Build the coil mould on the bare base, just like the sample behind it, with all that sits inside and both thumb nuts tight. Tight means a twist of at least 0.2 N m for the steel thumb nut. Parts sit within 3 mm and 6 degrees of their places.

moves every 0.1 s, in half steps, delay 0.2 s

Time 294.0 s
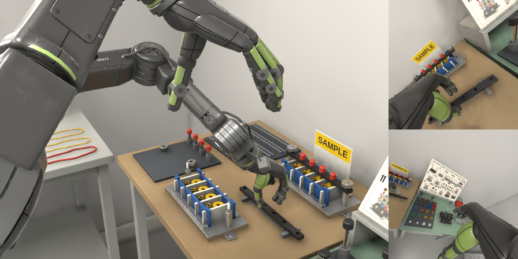C525 R503556381499600500599501510096t515488623i521606624m504606625r487607622l472604602e453546318 L537664485500600501411500454032t515477625i524430626m506430625r490460566l479461560e463586523

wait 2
L496506502501500498500
L496514502
L496520502
L499518502
L498514499
L498510499
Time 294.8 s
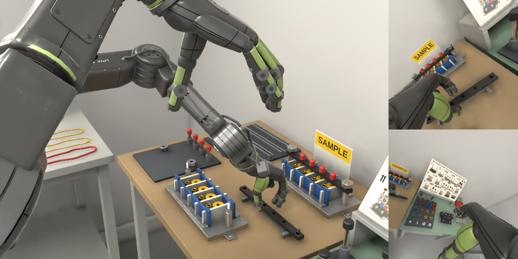C525 R503556381499600500599501510096t515488623i521606624m504606625r487607622l472604602e453546318 L537667485501600501411501454032t515477625i524430626m506430625r490460566l479461560e463588523

hold
hold
Lt500492500i500506500m500505500
hold
L497498501t500493500i500506500m500505500
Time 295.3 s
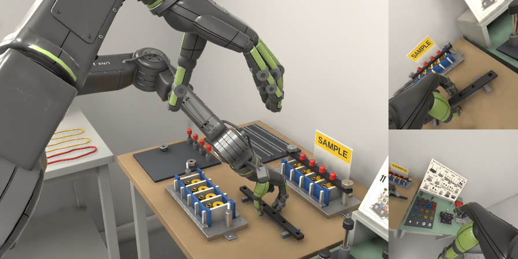C525 R503556381499600500599501510096t515488623i521606624m504606625r487607622l472604602e453546318 L537670485501600501411501454032t515477625i524430626m506430625r490460566l479461560e464590522

Lt500494500i500506500m500505500
Lt500495500i500506500m500505500
Lt500494500i500502500m500505500
Lt500495498i499504499m500502499
L497500501t501487495i498507497m500505497r500500498l500500498
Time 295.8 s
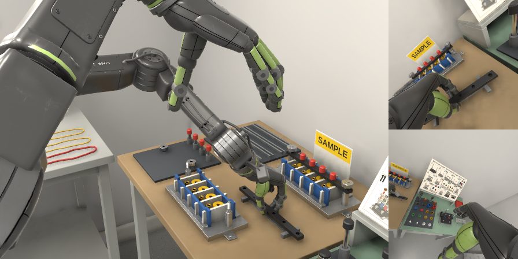C525 R503556381499600500599501510096t515488623i521606624m504606625r487607622l472604602e453546318 L537670485501600501411501454015t515468625i524438626m506437626r490460566l479461560e464590522

Lt502480492i498511496m500508495r500500497l501500497
Lt502479492i498511496m499509496r500500497
Lr500500497l501499497
Lr500500497
Lr500500497l500500498
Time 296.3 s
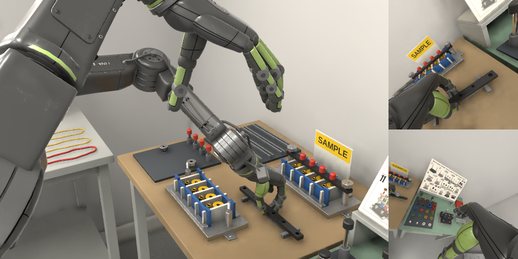C525 R503556381499600500599501510096t515488623i521606624m504606625r487607622l472604602e453546318 L537670485501600501411501454013t515466624i524439626m506438625r490460563l479461557e464590522

Lr500500497l500500498
hold
Lr500499498l500499498
hold
L499494502
L497476501r499499498l500499499
L492454502e497474510
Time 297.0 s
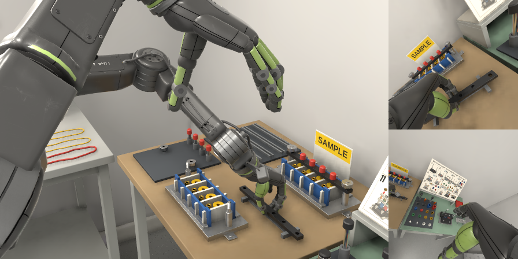C525 R503556381499600500599501510096t515488623i521606624m504606625r487607622l472604602e453546318 L537670485501600501411501454013t515466624i523439626m506438625r490459558l479459552e464590522

L472438509e483460529
L447432515r500498499l500500499e471458545
Re500496500 L428436520e459462553
L416450524e450466557
L407460528
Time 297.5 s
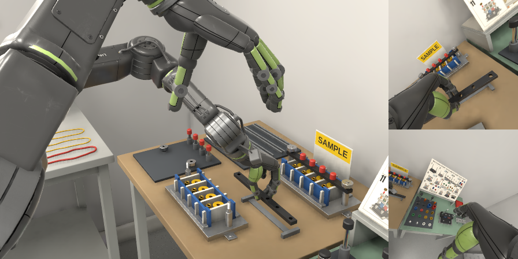C525 R503556381499600500599501510096t515488623i521606624m504606625r487607622l472604602e453546318 L533660486501600501411502454013t514466624i523439626m506438625r490458556l478458551e460582528

L408462527
L416470524
L424482522501502503500
L441500516e463500527
L456514511e476502516
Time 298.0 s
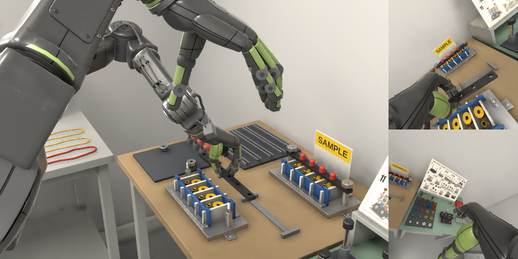C525 R503556381499600500599501510096t515488623i521606624m504606625r487607622l472604602e453546318 L508647493502600501411502454013t514466624i523439626m506438625r490457555l478458551e444576543

L476518505
L490516501
L497508501
hold
hold
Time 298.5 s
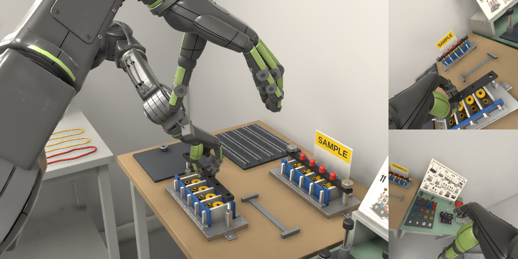C525 R503556381499600500599501510096t515488623i521606624m504606625r487607622l472604602e453546318 L499650496501600501411501455013t514466624i523439626m506438625r490457555l478458551e438578547

hold
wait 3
L498500499499498497500
L499504497500498496500
L498504499
L498502499
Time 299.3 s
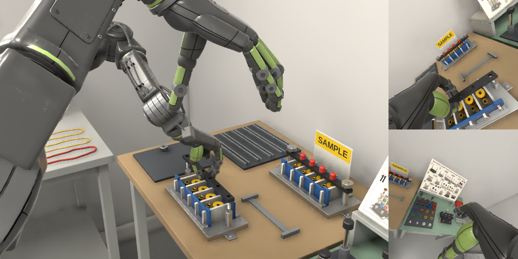C525 R503556381499600500599501510096t515488623i521606624m504606625r487607622l472604602e453546318 L499651496501600501411502454013t514466624i523439626m506438625r490457555l478458551e439578547

L498504499
L498506499
L497506501
L497506501
L498504499
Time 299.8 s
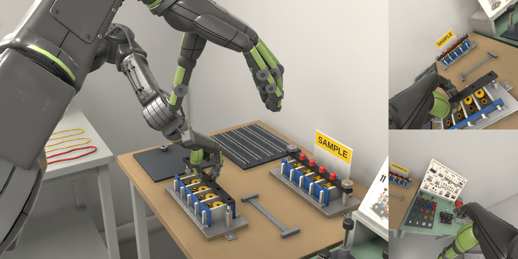C525 R503556381499600500599501510096t515488623i521606624m504606625r487607622l472604602e453546318 L499653496502600501411502454013t514466624i523439626m506438625r490457555l478458551e439579547

hold
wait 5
L497500501
L497504501
L497510501
L498512499
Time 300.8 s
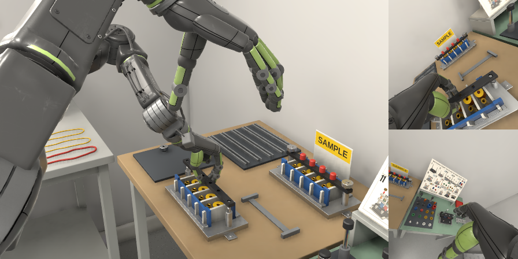C525 R503556381499600500599501510096t515488623i521606624m504606625r487607622l472604602e453546318 L499655496502600501411502454013t514466624i523439626m506438625r490457555l478458551e439580547

L498514499
L498512499
L498506499
L498502499t501486495i499509497m500507497
L497500501t500495499i500503499m500502499
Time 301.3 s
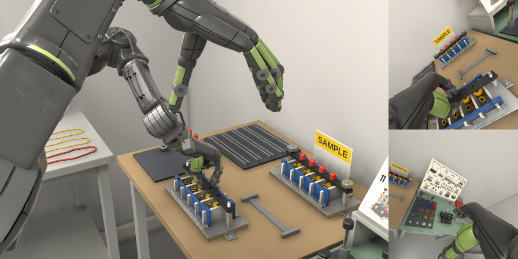C525 R503556381499600500599501510096t515488623i521606624m504606625r487607622l472604602e453546318 L499658496502600501411502454013t514466624i523439626m506438625r490457555l478458551e440582546

Lt500501500i500499500m500499500
Lt500503500i500496500m500497500
L498498499500498500500t500504500i499495500m500495500
Lt501506500i500495500m500495500r500502504l501501504
L498494499t501504500i500497500m500498500l500501503
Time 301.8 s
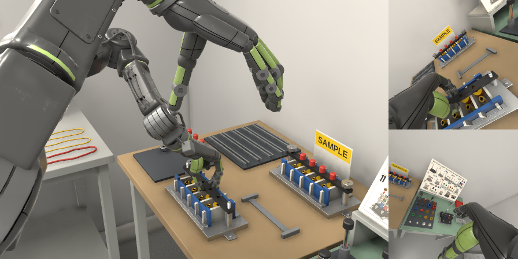C525 R503556381499600500599501510096t515488623i521606624m504606625r487607622l472604602e453546318 L499659496502600501411502454017t514468624i524437626m506436625r490457555l478458551e440582546

L498476503500502500500i500499500r500502507l501502505
L498456511t500502500i500499500m500499500r500501504l500501503
L498450538500508500500t500501500r500500504e455472525
L500456570500514500500t500501500r500500502l500500502
L501470593500516500500r500500502
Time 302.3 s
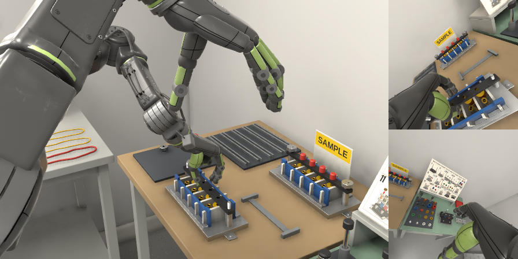C525 R503556381499600500599501510096t515488623i521606624m504606625r487607622l472604602e453546318 L499654497502600501411502454026t515474624i523432626m506433625r490459562l478461556e438580548

L502484603500518500500r500500502l501500502
L504492607500520500500
L504496607499520502500r500501501l501500501
L503498604500518500500l500500501
L503500602500518500500
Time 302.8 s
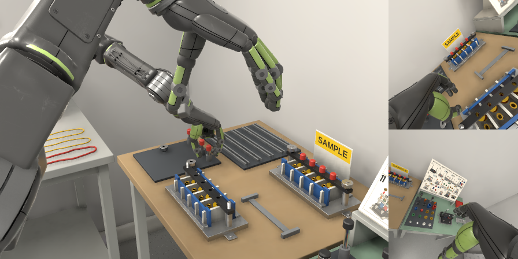C525 R503556381499600500599501510096t515488623i521606624m504606625r487607622l472604602e453546318 L500648522501600501405501468028t515474624i523431626m506431625r490459565l479461558e415579557

L502504592502518501500
L500510579503516499500
L499520560501512498500
Re500500500 L499526541500508500500e505496499
L499522521
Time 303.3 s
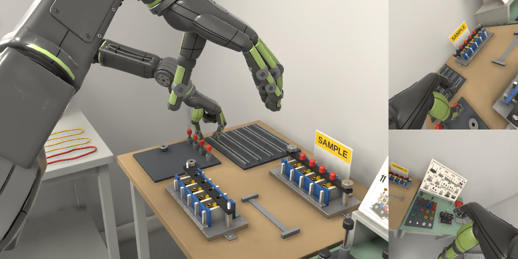C525 R503556381499600500599501510096t515488623i521606624m504606625r487607622l472604602e453546318 L501649549500600501401500484028t515474624i523431626m506431625r490460566l478461559e404582559

L500514504
L497510498
hold
hold
hold
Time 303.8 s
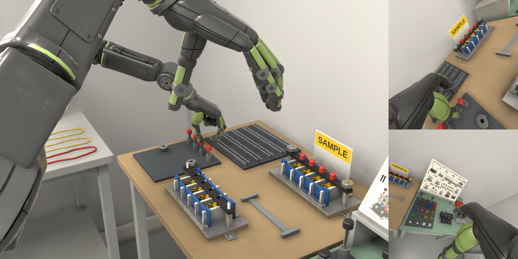C525 R503556381499600500599501510096t515488623i521606624m504606625r487607622l472604602e453546318 L501655555500600501401500488028t515474624i523431626m506431625r490460566l478461559e405582559

hold
hold
L500496496
hold
hold
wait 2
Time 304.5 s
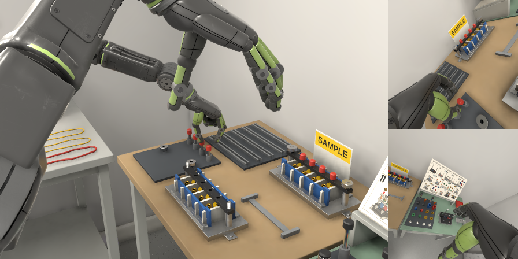C525 R503556381499600500599501510096t515488623i521606624m504606625r487607622l472604602e453546318 L501655554500600501401500488028t515474624i523431626m506431625r490460566l478461559e405582559

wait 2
L497506498
L495514497
L495520497
L497520498
L498516499
L498508499
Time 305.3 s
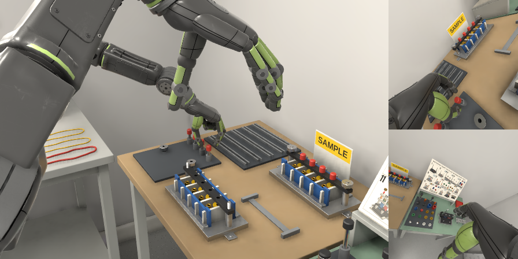C525 R503556381499600500599501510096t515488623i521606624m504606625r487607622l472604602e453546318 L500658554500600501401500488028t515474624i523431626m506431625r490460566l478461559e405582559

L498502499
hold
hold
Lt500495500i500506500m501505500
hold
L499498497t500495500i500506500m500505500
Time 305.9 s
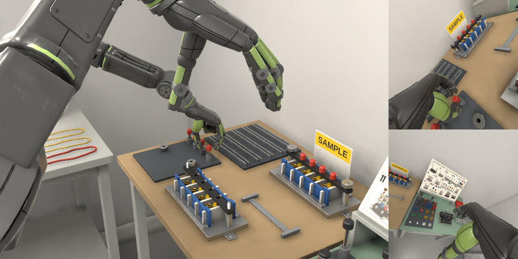C525 R503556381499600500599501510096t515488623i521606624m504606625r487607622l472604602e453546318 L500661554500600501401500488028t515474624i523432626m506431625r490460566l478461559e406583559

Lt500496500i500506500m500505500
Lt500496500i500506500m500505500
Lt500496500i500506500m500505500
Lt500496500i500507500m500505500
Lt500498499i500502499m500501499
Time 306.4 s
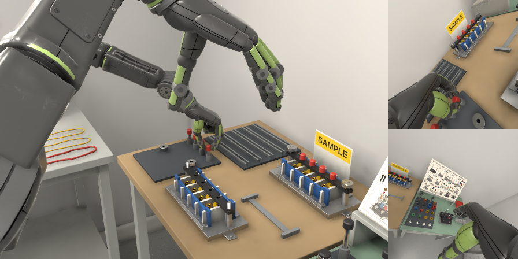C525 R503556381499600500599501510096t515488623i521606624m504606625r487607622l472604602e453546318 L500661554500600501401500488012t515467624i524442626m507440625r490460566l478461559e407583559

Lt501493498i499503498m500502498r500499499l500500499
Lt501491497r500500497l501500497
Li499504499m500504499
Lr500500497l501499497
Lr500500497l500500498
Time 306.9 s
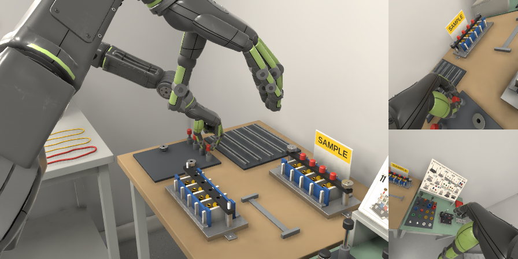C525 R503556381499600500599501510096t515488623i521606624m504606625r487607622l472604602e453546318 L500661554500600501401500488009t515466624i524443626m507441625r490460564l479461557e407583559

Li499505498r500500497l500500498
Lr500500497l500500498
hold
hold
L497476498i499504499r500499499l500499499
L496454495
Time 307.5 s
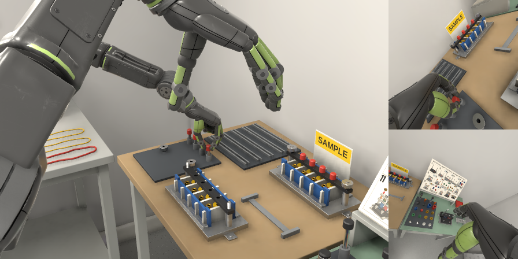C525 R503556381499600500599501510096t515488623i521606624m504606625r487607622l472604602e453546318 L500661554500600501401500488008t515466624i524444625m507441625r490460559l479460554e407583559

L495438481
L492434463r499499499
L486442441
L482456420
L481468410
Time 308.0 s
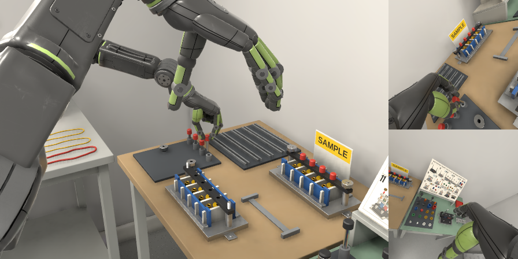C525 R503556381499600500599501510096t515488623i521606624m504606625r487607622l472604602e453546318 L500650550500600501401500488008t515466624i524444626m507441625r490459558l478459553e402582560

L481476407
L482480405
L482484408
L482492420
L483500430
